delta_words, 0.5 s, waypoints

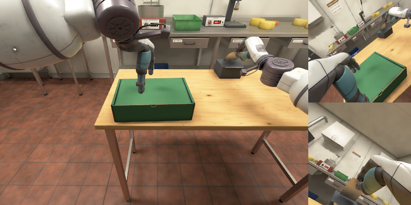R 428 257 759, 0 50 87, 1 -87 50, 0, tips 21 49 153, 30 65 155, 6 67 154. L -31 246 463, 1 100 6, -17 6 -98, 93, tips 21 -1 153, 30 -115 155, 6 -115 154. Base. Head 0 37. Camera 413, 0 60 80, 100 0 0

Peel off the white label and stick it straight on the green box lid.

R up 5t501509497i500492497m499498499 L right 0 close 1t500500500i500500500m500500500 B500500500
